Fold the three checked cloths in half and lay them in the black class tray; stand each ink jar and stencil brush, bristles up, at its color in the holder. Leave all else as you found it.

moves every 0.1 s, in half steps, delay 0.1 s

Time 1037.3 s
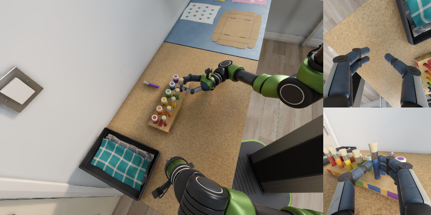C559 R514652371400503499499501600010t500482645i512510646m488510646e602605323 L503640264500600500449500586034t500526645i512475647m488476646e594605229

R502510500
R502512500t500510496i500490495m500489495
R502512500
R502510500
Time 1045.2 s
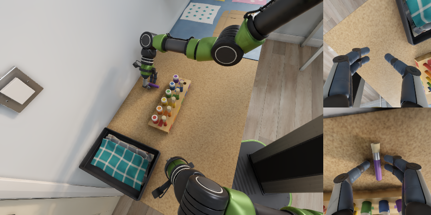C559 R470666387498600501543500590030t500475645i512522646m488523646e552592360 L503640264500600500449500586034t500526645i512475647m488476646e594605229

Rt500505500i500497501m500496501
Rt500505500i500497501m500496501
Rt500506500i500496501m500496501
Rt500506500i500495500m500494500
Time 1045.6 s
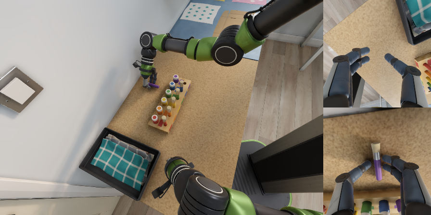C559 R471666387498600501543500590023t500479646i512519647m488519647e552592361 L503640264500600500449500586034t500526645i512475647m488476646e594605229

Rt500506500i500494500m500494500
Rt500506500i500494500m500494500
Rt500506500i500494500m500493500
R501502496t500500499i500499499m500493499
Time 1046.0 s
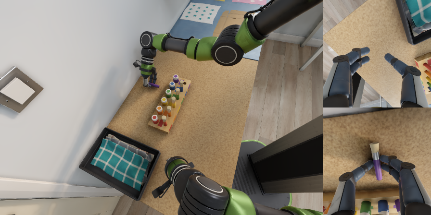C559 R471666388498600501543499590014t500485646i512514647m488516648e552591361 L503640264500600500449500586034t500526645i512475647m488476646e594605229

Rt500500499m500492499
Rt500505498i500495498m500494498
Rt500511497i500491498m500492497
Rt500516494i500488496m500488495
